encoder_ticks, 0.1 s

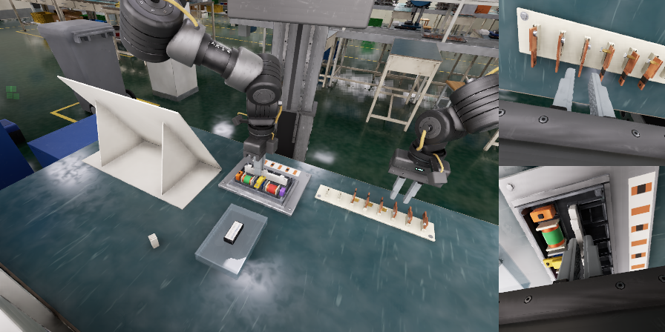R joints 67 -3 -122 104 -63 -30 117, 295 -23 47, 0 3 -100, -98 20 0, 7. L joints 67 55 -122 119 -48 -34 -47, 295 357 59, 0 0 -100, -20 -98 0, 20. Torso joints 921. Base. Camera 837 92 502, -75 -20 -62, -29 96 3
2812,2015,656,3226,1329,1708,3383,7,2810,2679,658,3403,1506,1656,1510,20,921,0,0,2048

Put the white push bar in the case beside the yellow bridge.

2808,2016,654,3220,1335,1706,3375,0,2810,2678,658,3403,1505,1656,1511,20,921,0,0,2048
